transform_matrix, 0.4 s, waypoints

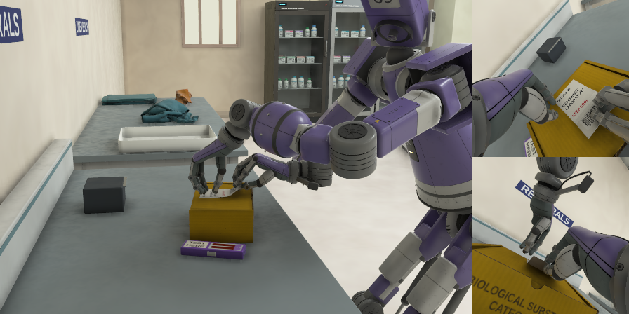R 519 -3 912, 82 -6 -58, 57 -12 82, 0, tips 15 39 123, 22 49 125, 4 50 124, -13 46 121. L 598 37 917, 0 0 -100, -89 47 0, 11, tips 15 -34 125, 21 -61 126, 4 -59 126, -12 -60 122. Base. Camera 729 1326 1311, -15 -96 -24, -99 15 0
right matrix: 0.119 0.567 0.815 0.519 0.991 -0.118 -0.063 -0.003 0.061 0.815 -0.576 0.912; gripper: 0.000; thumb: 0.015 0.039 0.123; index: 0.022 0.049 0.125; middle: 0.004 0.050 0.124; ring: -0.013 0.046 0.121
left matrix: -0.465 -0.885 -0.002 0.598 -0.885 0.465 -0.001 0.037 0.002 0.002 -1.000 0.917; gripper: 0.011; thumb: 0.015 -0.034 0.125; index: 0.021 -0.061 0.126; middle: 0.004 -0.059 0.126; ring: -0.012 -0.060 0.122
base: 0.000 0.000 0.000

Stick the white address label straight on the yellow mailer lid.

right matrix: 0.119 0.569 0.814 0.520 0.991 -0.118 -0.063 -0.003 0.060 0.814 -0.578 0.908; gripper: 0.001; thumb: 0.017 0.053 0.118; index: 0.019 0.039 0.121; middle: 0.004 0.046 0.122; ring: -0.012 0.043 0.120
left matrix: -0.214 -0.977 0.011 0.599 -0.977 0.214 -0.002 -0.009 0.000 -0.011 -1.000 0.916; gripper: 0.010; thumb: 0.014 -0.035 0.125; index: 0.021 -0.059 0.125; middle: 0.004 -0.060 0.125
